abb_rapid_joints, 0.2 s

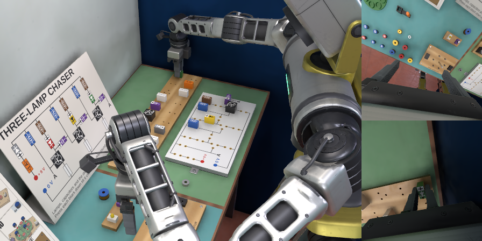R joints 53 50 -39 18 64 -75 -24, 420 -630 794, 0 0 -100, -26 -97 0, 19. L joints 65 46 -55 112 80 -111 59, 408 206 1006, 0 0 -100, 0 -100 0, 110. Torso joints 443. Base. Camera 256 757 1704, 8 -77 -64, -99 -12 1
T_ROB_R: MoveAbsJ [52.8,50.3,-39.2,17.9,63.9,-74.6,-24.4], vmax, fine, tool0;
T_ROB_R: g_MoveTo 18.7;
T_ROB_L: MoveAbsJ [64.8,46.4,-54.9,112.4,79.6,-111.0,58.8], vmax, fine, tool0;
T_ROB_L: g_MoveTo 110.0;
Set_torso [443.4];
Set_base [0.0,0.0,0.0];

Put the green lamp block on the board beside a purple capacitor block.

T_ROB_R: MoveAbsJ [53.1,50.1,-39.3,17.4,63.8,-74.6,-24.7], vmax, fine, tool0;
T_ROB_R: g_MoveTo 0.0;
